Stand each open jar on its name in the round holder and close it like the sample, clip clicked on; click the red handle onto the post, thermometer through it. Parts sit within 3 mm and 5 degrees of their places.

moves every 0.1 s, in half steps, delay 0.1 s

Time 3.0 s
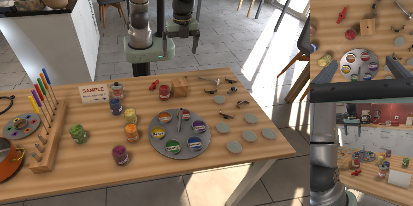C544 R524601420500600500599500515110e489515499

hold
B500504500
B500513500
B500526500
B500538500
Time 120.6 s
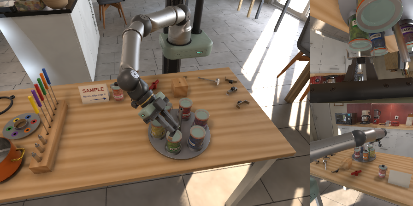C544 R515636351566563460552500585017e483590464

R500524500
R500518500
R502518499501500502500
R504520499502500506500
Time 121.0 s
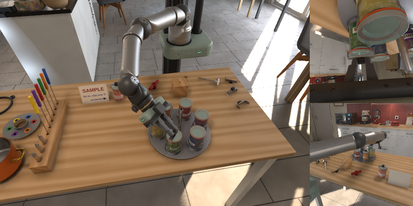C544 R515641351567563460552500585017e483593464

R505524496504500507500
R505530496
hold
R504526499
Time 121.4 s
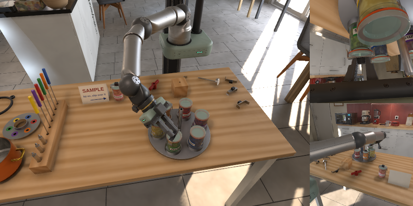C544 R516642350565564460552500585017e483592463

R502512499502500499500
R498498501499500496500
R499490503
R500488500
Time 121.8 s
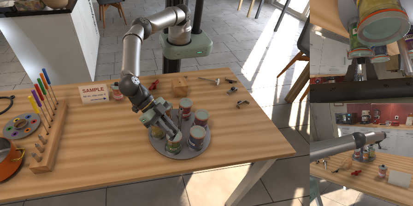C544 R515642351566563459552500585017e482592464

hold
R500496500
R500496500499500498500
hold
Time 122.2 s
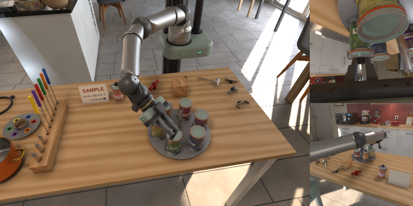C544 R515640351566563459552500585017e483592464

hold
R501506502
R501512502
hold
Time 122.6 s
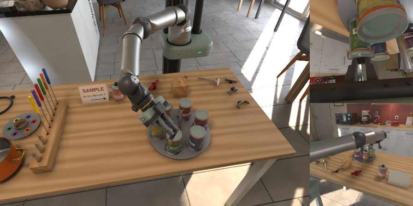C544 R515641351566563459552500585017e482592464

R500502500
hold
hold
R500502500500500500517
hold
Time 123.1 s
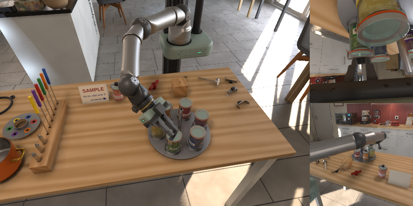C544 R515642351567562459552500585017e482593464

hold
hold
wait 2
R500488500
R502474499501502502500
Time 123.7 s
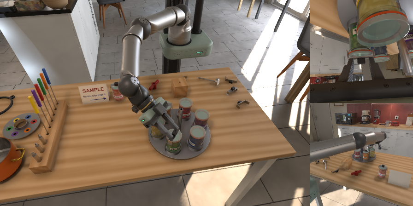C544 R515642351567562459552500585034e482593464

R508464506503508503500
R517462514504512505503
R530466524507518508500e485426534
R544474534510524512500e495410537
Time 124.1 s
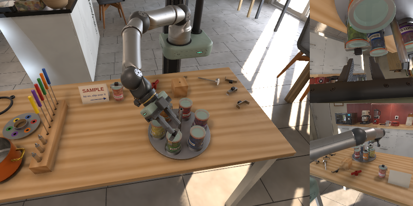C544 R517635352563565457557500582037e481584467

R555486544510528514500
R563492548512530513500
R566498551514530512500
R568500552514530512500
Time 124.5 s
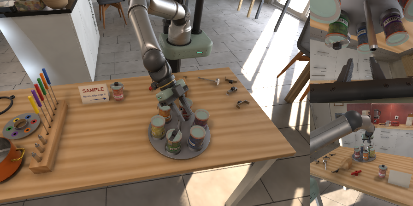C544 R529631361547573451573500569037e484562475

R569500554514526510500
R572500555511520507500
R573500559508514506500
R577500560506508505500
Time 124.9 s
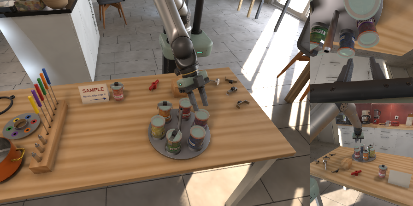C544 R544631373531581450585500553037e503541479

R582500561503504501500
R580500563502502499500
R578506562
R574516557
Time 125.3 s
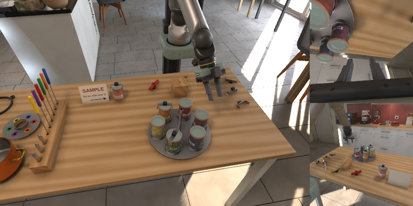C544 R562631387528582451587500549037e518530484

R570528551
R565536549
R560544546
R558552547
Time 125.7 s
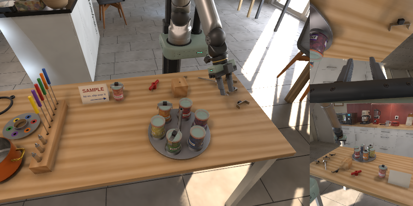C544 R577637399528583451587500549037e532526486

R558554545
R555554544
R555554542
R555552542
